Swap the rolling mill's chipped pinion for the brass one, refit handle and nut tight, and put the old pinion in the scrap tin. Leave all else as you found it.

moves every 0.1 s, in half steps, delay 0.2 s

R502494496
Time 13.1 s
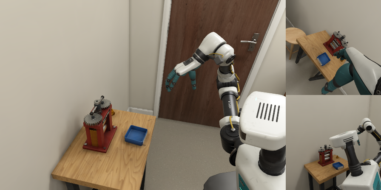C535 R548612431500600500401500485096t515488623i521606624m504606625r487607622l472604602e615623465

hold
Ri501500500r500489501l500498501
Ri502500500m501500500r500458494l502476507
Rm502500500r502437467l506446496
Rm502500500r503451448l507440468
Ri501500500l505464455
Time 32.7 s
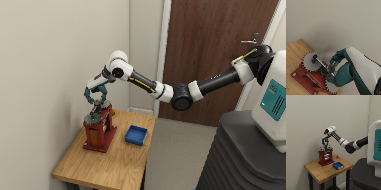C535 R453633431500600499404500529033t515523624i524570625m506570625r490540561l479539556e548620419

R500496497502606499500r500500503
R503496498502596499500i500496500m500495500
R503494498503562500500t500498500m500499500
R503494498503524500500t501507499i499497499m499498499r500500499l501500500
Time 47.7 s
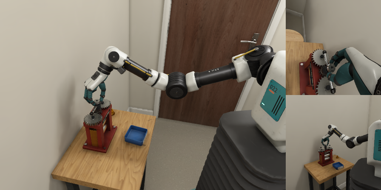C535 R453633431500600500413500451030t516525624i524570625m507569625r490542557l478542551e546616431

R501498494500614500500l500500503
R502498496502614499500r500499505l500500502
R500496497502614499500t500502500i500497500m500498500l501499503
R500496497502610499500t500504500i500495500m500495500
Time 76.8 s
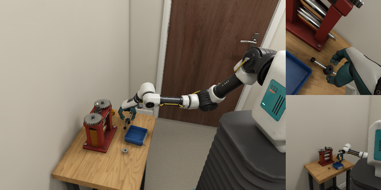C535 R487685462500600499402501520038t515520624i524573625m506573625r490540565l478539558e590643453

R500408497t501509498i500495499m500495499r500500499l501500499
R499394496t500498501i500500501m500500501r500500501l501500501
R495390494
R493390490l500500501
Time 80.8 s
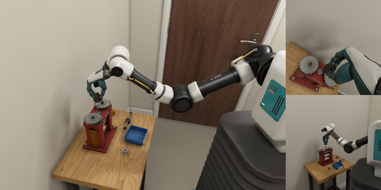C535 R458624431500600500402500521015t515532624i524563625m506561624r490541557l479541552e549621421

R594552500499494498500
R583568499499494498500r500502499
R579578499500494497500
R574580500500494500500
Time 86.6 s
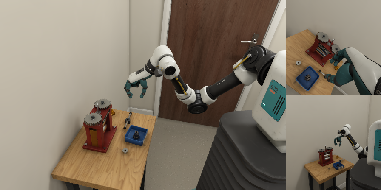C535 R495625439500600501400500505033t515523624i524571625m506571625r490540566l479539560e571634450

R430496583500496503500
R430496583
R430498583501498502500
R430500583501498502500
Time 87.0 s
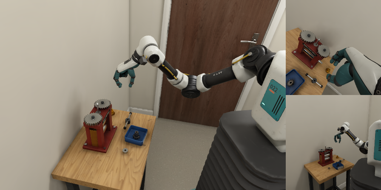C535 R480623457500600500400500503033t515523624i524571625m506571625r490540566l479539560e566623461

R430508583
R436524579501498502500
R456558555501496502500
R479588523
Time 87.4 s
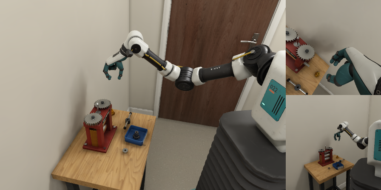C535 R464626477501600499400501501033t515523624i524571625m506571625r490540566l479539560e556613460

R495608504502498503500
R502612499502498503500
R503614498501498502500
R502610499
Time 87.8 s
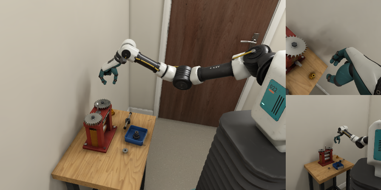C535 R461646480500600500400500499033t515523624i524571625m506571625r490540566l479539560e559618458

R500606497500498500500
R502602496
R503582498
R503560498
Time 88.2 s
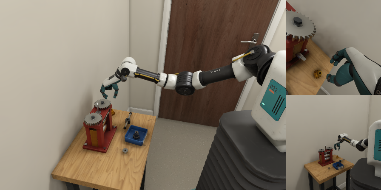C535 R460667480500600499400500498033t515523624i524571625m506571625r490540566l479539560e559622454

R503530498
hold
hold
hold
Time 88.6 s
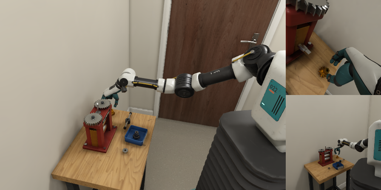C535 R460679480500600499400500498033t515523624i524571625m506571625r490540566l479539560e558622452

hold
hold
R504494499
hold
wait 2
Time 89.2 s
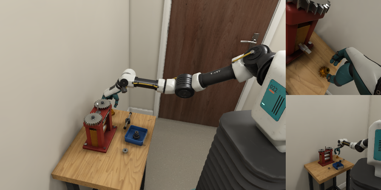C535 R461678480500600499400500498033t515523624i524571625m506571625r490540566l479539560e559622452

R500508497
R500522497
R502532496
R502532499
R502528499
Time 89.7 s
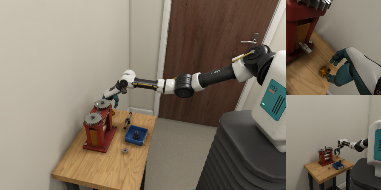C535 R460682480500600499400500498033t515523624i524571625m506571625r490540566l479539560e557621451

R503520498501498502500t500505500i500494500m500495500
R505508496i500490500m500491500
R505500496t500505500i500495500m500496500
R503496498500502500500t500505500i500495500m500495500
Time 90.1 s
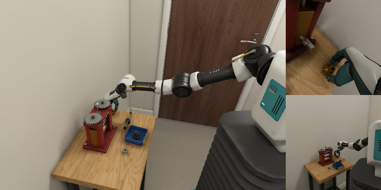C535 R460688480500600500400500497028t515525625i524568625m506568625r490540566l479539560e554619449

Rt500507498i499496499m500498499r500500499l500500499
Rt502521493i498489496m499491496r500500497l500500498
Rt504533486i497483493m499485493l501500497
Rr500500497
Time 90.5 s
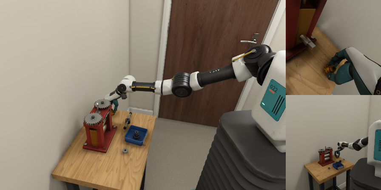C535 R460689480500600500400500498021t515527625i524563626m507563625r490540566l479539559e554619449

Rr500500497l501501497
Rt504531488i498484495m499486494r500500497
R506494498t503528489i498485495m499487494r500500497l500500498
Rt503526490i498487495m499489495r500500497l500500498
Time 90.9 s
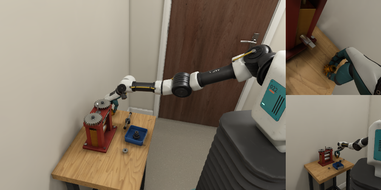C535 R460689480500600500400500498021t515528624i523564626m506563625r490540561l479540555e554619449

Rt503523492i499488496m500490496l500500498
Rt503521493i499489496m500491496r500501497l500501498
Rt503520493
Rt502519494i498490497l500501499
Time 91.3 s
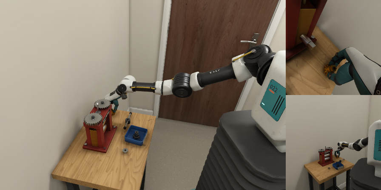C535 R460689480500600500400500498020t514528624i524564626m507564625r490540558l479540553e554619449

R503490498r499501499l500501499
R505484496
R505474496r500501499l500501499
R503468498t503517495i498488496m499493498r500502499
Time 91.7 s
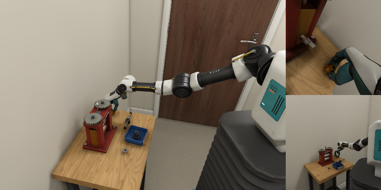C535 R460688480500600500400500498014t514532623i524563626m506560623r490542557l478541551e555620449

R502454499
R505438496
R504416495
R501398492500502500500
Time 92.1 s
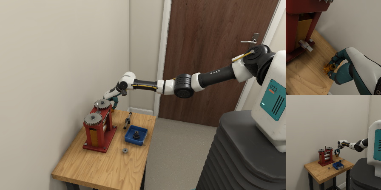C535 R460677480500600500400500498013t514532624i524563626m505558624r490543556l478542551e559622452

R499388486500504500500
R499386478
R498390470500504500500
R497392458
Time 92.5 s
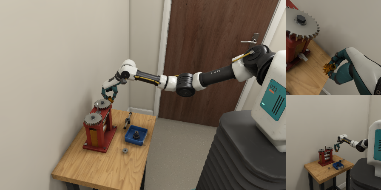C535 R460658478500600500400500500013t514532624i524563626m505558624r490543556l478542551e560622455

R494400448500502500500
R491406437499504498500
R491414427
R491422420500502500500
